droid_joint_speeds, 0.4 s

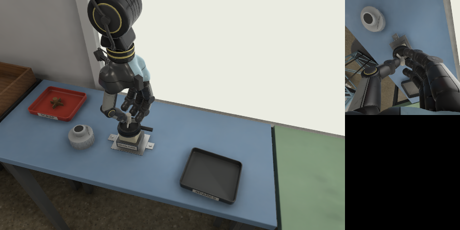R joints -2 67 -26 120 100 24 -58, 513 -188 130, 0 1 -100, 62 -78 0, 11, tips 0 -18 175, 30 11 177, 0 16 178, -30 12 177. Torso joints 849. Camera 39 -234 605, 69 -11 -72, -11 -99 5

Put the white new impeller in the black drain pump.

[0.01, 0.05, 0.01, -0.03, 0.05, 0.00, -0.04, 1.00, 0.000, 0.000, 0.000, 0.000, 0.000, 0.000, 0.000, 0.000, 0.000, 0.000, 0.000, 0.000, 0.000]
